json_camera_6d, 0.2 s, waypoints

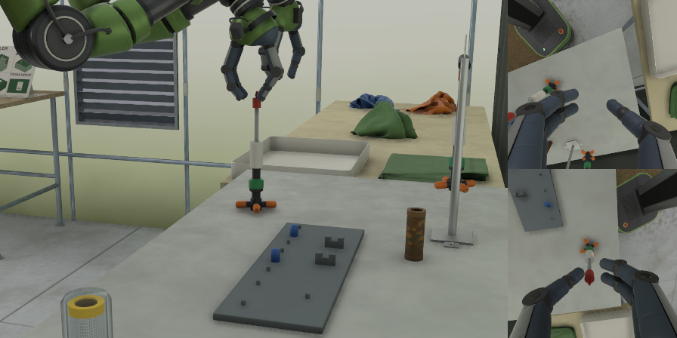R -5 -144 1285, -4 97 23, -95 -11 30, 22, tips 0 -20 145, 12 19 147, -12 19 147. L 63 -209 1477, -2 98 18, 65 -12 75, 40, tips 0 29 145, 12 -28 146, -12 -27 147. Base. Camera 380, 1 -97 -22
{"right": {"position": [-0.005, -0.144, 1.285], "rotation": [-0.319, 0.207, -0.925, -0.947, -0.110, 0.301], "gripper": 0.022, "thumb": [0.000, -0.020, 0.145], "index": [0.012, 0.019, 0.147], "middle": [-0.012, 0.019, 0.147]}, "left": {"position": [0.063, -0.209, 1.477], "rotation": [-0.757, -0.134, 0.639, 0.653, -0.124, 0.747], "gripper": 0.040, "thumb": [0.000, 0.029, 0.145], "index": [0.012, -0.028, 0.146], "middle": [-0.012, -0.027, 0.147]}, "base": [0.000, 0.000, 0.000]}

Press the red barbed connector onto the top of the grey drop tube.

{"right": {"position": [-0.006, -0.153, 1.282], "rotation": [-0.319, 0.208, -0.925, -0.947, -0.110, 0.302], "gripper": 0.022, "thumb": [0.000, -0.020, 0.145], "index": [0.012, 0.019, 0.147], "middle": [-0.012, 0.019, 0.147]}, "left": {"position": [0.063, -0.209, 1.477], "rotation": [-0.757, -0.134, 0.639, 0.653, -0.124, 0.747], "gripper": 0.040, "thumb": [0.000, 0.029, 0.145], "index": [0.012, -0.028, 0.146], "middle": [-0.012, -0.028, 0.147]}, "base": [0.000, 0.000, 0.000]}
